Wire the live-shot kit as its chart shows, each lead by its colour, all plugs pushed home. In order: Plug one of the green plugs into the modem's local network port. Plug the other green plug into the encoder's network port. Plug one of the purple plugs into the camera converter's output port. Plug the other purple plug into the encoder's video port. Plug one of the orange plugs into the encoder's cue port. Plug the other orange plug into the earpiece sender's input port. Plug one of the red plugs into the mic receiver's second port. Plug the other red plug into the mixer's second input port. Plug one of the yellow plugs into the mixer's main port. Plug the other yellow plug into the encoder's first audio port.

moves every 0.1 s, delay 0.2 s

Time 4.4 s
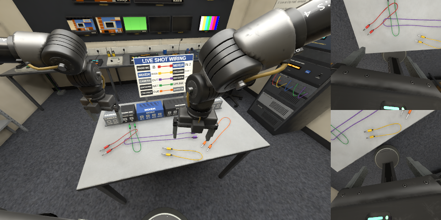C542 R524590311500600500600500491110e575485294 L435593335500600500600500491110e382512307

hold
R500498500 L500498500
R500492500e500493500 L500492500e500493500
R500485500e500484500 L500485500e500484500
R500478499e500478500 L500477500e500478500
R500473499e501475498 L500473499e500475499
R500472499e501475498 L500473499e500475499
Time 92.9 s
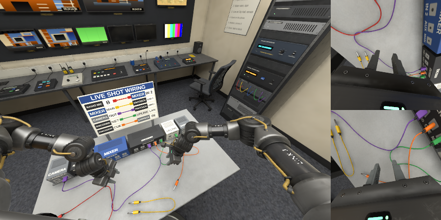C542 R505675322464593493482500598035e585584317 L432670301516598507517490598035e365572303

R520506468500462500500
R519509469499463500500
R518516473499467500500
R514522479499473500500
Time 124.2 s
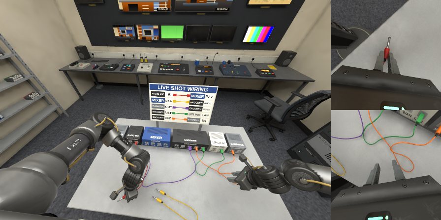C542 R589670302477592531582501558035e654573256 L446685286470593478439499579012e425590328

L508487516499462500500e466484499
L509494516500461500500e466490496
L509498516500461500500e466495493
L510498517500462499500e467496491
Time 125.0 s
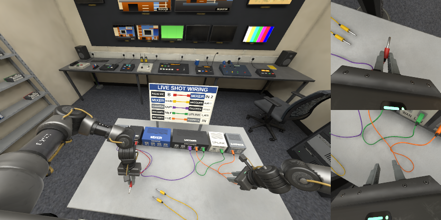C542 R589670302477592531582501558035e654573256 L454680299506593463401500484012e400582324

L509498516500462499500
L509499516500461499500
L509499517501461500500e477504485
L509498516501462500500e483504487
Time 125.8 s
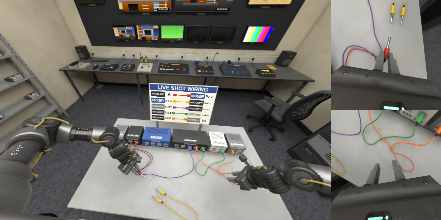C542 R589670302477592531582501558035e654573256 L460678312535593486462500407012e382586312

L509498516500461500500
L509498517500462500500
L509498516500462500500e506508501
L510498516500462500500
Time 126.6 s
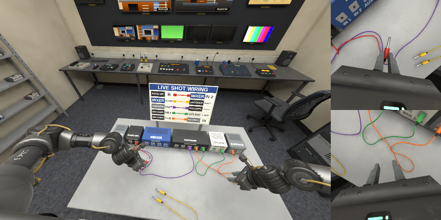C542 R589670302477592531582501558035e654573256 L468677325529593524564500424012e387594312

L510503522500461500500e545505520
L510507526500462501500
L509513531500468501500
L507518533500476501500
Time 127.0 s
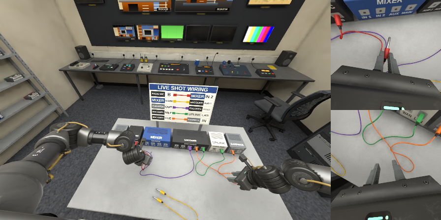C542 R589670302477592531582501558035e654573256 L472678334513593536595499467012e403597319

L504518528500486500500
L502514520500494500500
L500508510500498500500
hold
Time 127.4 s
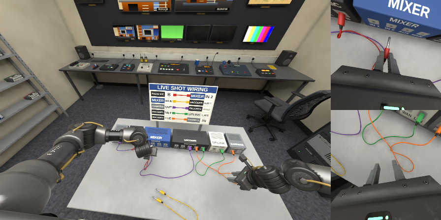C542 R589670302477592531582501558035e654573256 L474685345503593537600500490012e411600320

hold
hold
L500500500
hold
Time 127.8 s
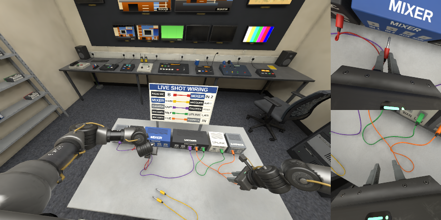C542 R589670302477592531582501558035e654573256 L474686346503593537600500491012e412601320

L500501503
L501501506
L502501507
L502501508499501500500
L501501508e501495503
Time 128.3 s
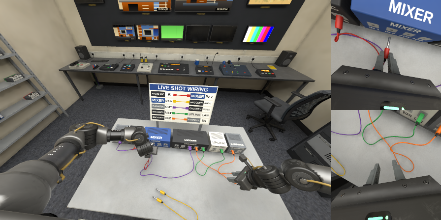C542 R589670302477592531582501558035e654573256 L474686347503593537600500491012e412601320

L500500507e501495503
L500500507e501497502
L501500507e501498502
L501499508
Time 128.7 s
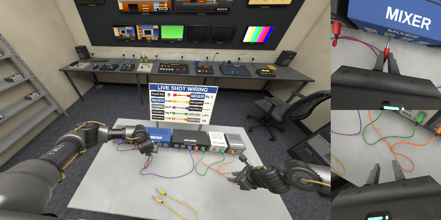C542 R589670302477592531582501558035e654573256 L475687351504593536600500490012e413599321

L501500508
L501500506
hold
hold
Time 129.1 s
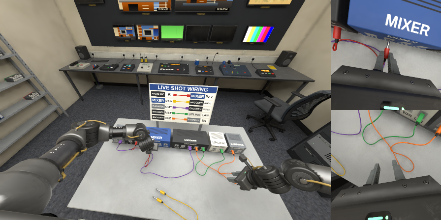C542 R589670302477592531582501558035e654573256 L475687353503593536600500491012e414599322

hold
L501500504
L502500508
L502500511
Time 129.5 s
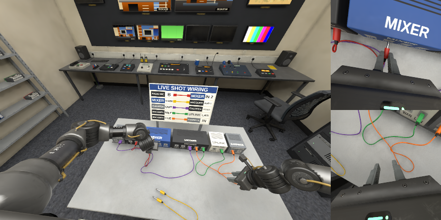C542 R589670302477592531582501558035e654573256 L475687354503593536600500490012e414599322

L502500512
L502500512
L502499514
L502499515502500499500
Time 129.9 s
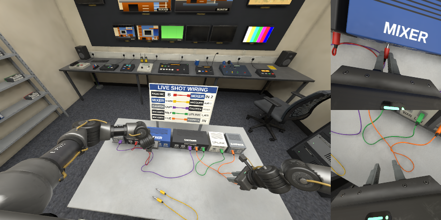C542 R589670303477592531582501558035e654573257 L475687357503594535600500490012e415598323

L502499514
hold
hold
hold
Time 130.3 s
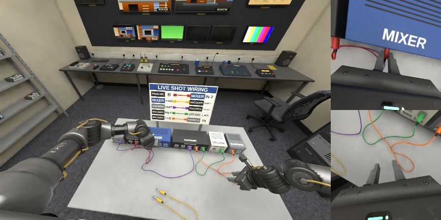C542 R589670303477592531582501558035e654573257 L475687359504594535600500490012e416598324

hold
L502499510
L502499511
L502499512
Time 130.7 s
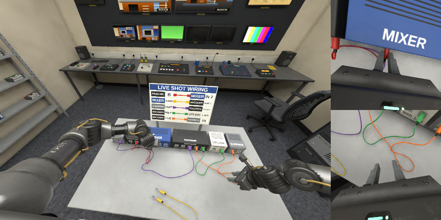C542 R589670303477592531582501558035e654573257 L475687359504594535600500490012e416598324

L502499513
hold
hold
L502499507
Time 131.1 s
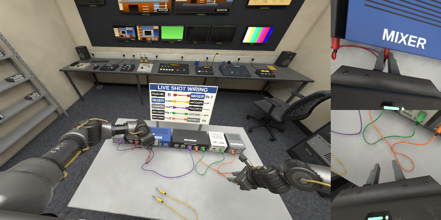C542 R589670303477592531582501558035e654573257 L475687360503594534600500490012e417598324

L501499502
L501499499
L501499498
L500499498
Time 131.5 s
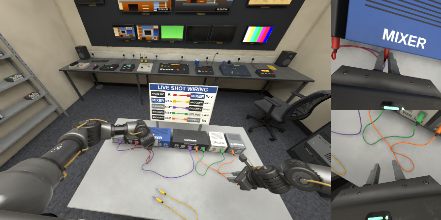C542 R589670302477592531582501558035e654573256 L475687358504593536600500491012e415598322

hold
hold
R499500500
hold
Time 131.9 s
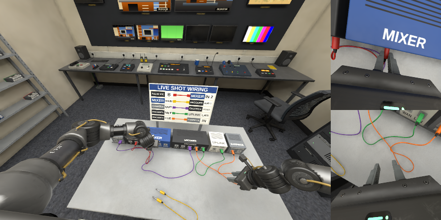C542 R589670302477592531582501558035e654573256 L475687358504593537600500491012e415598322

L500499498500500500520
hold
hold
hold
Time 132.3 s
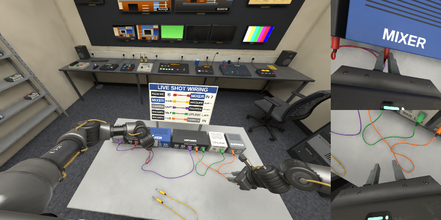C542 R589670302477592531582501558035e654573256 L475687358504593537600499491026e415598322

hold
R501500500 L501501500
R496500499500499500500 L500496497
R486501498500498499500 L498488492500501500500e496492503
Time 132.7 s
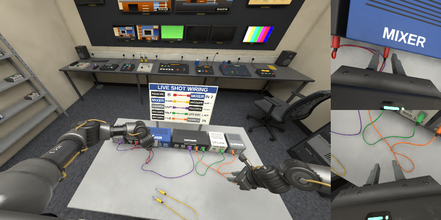C542 R589670302477592531582501558035e654573256 L475687358504593537600500491032e415598322

R472502496500496499500 L492478484500503500500
R459503494500494500500 L484472475500505500500
R447504493500492500500 L472471468500509500500
R437505492500491500500e468525551 L460475462500515500500
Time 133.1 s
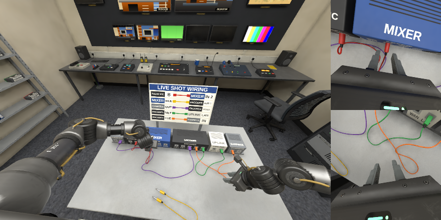C542 R579671301476592530578501562035e650577263 L472679352505593537599500487032e409595323

R433506491500490499500 L450483460500519500500
R431505491500489499500 L444490460499521500500
R430505491500489500500 L441495460499523500500e422484449
R432506491500490500500 L441497461500524500500e425481440
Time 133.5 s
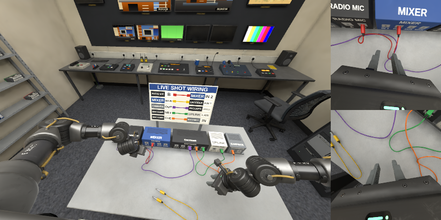C542 R553673297473593526569500572035e634588285 L454671336514593534593500464032e384589313

R433506490500490499500 L445498464500522500500
R432506490500490499500 L451498469500519499500
R433507491500490500500e420511534 L462498476500515499500
R434511492500490500500e425512522 L473499483501511500500
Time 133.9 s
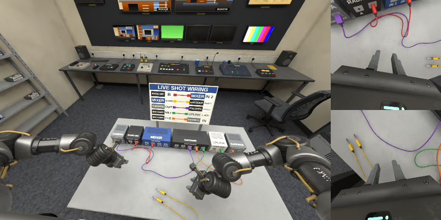C542 R522676293469593522557500582035e605596305 L431670321524593528576499435032e359581289

R439515492500490500500e435515511 L484500490500507500500
R450520493499492500500e451518501 L493500495
R466522495500494500500
R481521497
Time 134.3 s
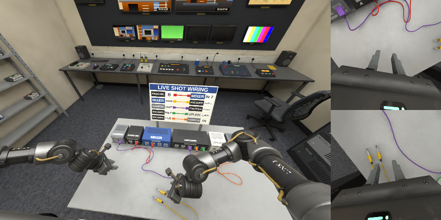C542 R501682290467593518547500588035e579602310 L425670317527593526571499429032e353577280

R493515499
R499508500
hold
hold
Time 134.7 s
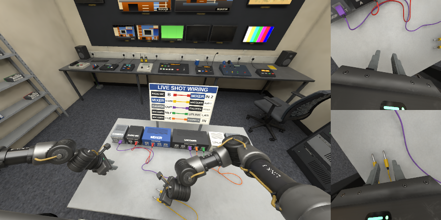C542 R496688290467593517544499590035e574607308 L425670317527593526571499429032e352577280

hold
R501504499497499496500
R501508498495498491500
R500513499494497488500
